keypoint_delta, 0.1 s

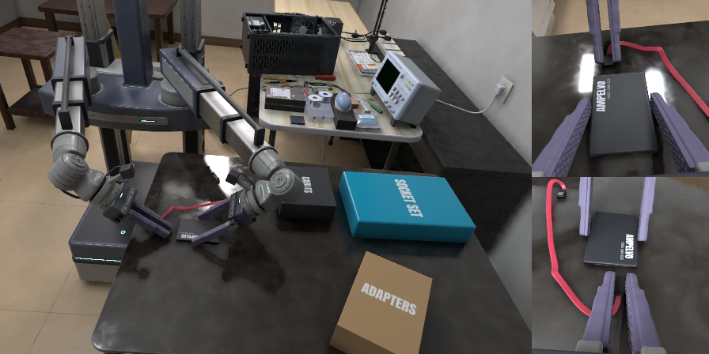R -172 659 618, 78 62 -1, -1 0 -100, 12. L -91 659 631, -78 62 1, 1 0 100, 69. Camera 674, 6 61 79, 100 -10 0

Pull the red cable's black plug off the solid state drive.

R488500500499500488499500513 L500500500500500489500500511
